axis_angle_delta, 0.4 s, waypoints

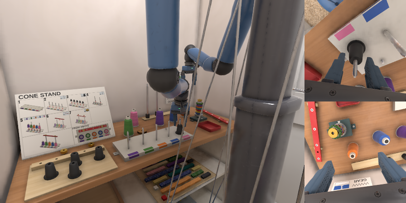R 502 -307 257, 0 0 -100, 0 100 0, 94. L 312 -74 78, 15 -14 -98, 70 71 0, 44. Base. Camera -324 498 424, 82 -51 -25, -52 -85 0

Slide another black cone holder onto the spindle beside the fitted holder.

right position: -0.1 0.0 0.0
left position: 0.1 1.8 5.9; rotation: -0.53 -0.35 -0.78 0.2; gripper: 4.8
base: 0.0 0.0 0.0
